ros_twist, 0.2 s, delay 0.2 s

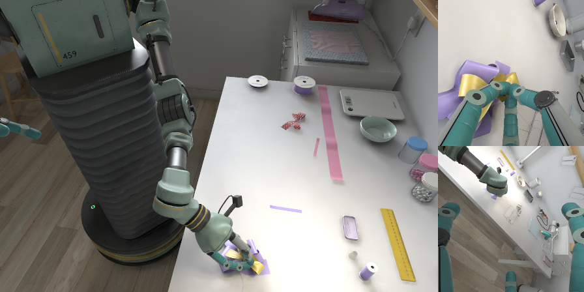R 423 -233 1115, 63 58 -51, 77 -54 34, 142, tips 0 -82 147, 71 41 147, -71 41 147. L 716 85 794, 67 39 -64, 55 33 77, 0, tips 0 4 147, 7 -4 148, -7 -4 148. Camera 903 -124 1469, -57 40 -72, 58 82 -1

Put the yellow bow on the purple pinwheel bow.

right_twist: {linear: {x: 0.000, y: -0.002, z: 0.000}, angular: {x: -0.05, y: -0.01, z: -0.03}}
right_gripper: {position: 0.142}
right_thumb: {thumb_x: 0.000, thumb_y: 0.000, thumb_z: 0.000}
right_index: {index_x: 0.000, index_y: 0.000, index_z: 0.000}
right_middle: {middle_x: 0.000, middle_y: 0.000, middle_z: 0.000}
left_twist: {linear: {x: -0.001, y: 0.001, z: -0.002}, angular: {x: 0.00, y: 0.00, z: 0.00}}
left_gripper: {position: 0.006}
left_thumb: {thumb_x: 0.000, thumb_y: 0.000, thumb_z: 0.000}
left_index: {index_x: 0.000, index_y: 0.000, index_z: 0.000}
left_middle: {middle_x: 0.000, middle_y: 0.000, middle_z: 0.000}
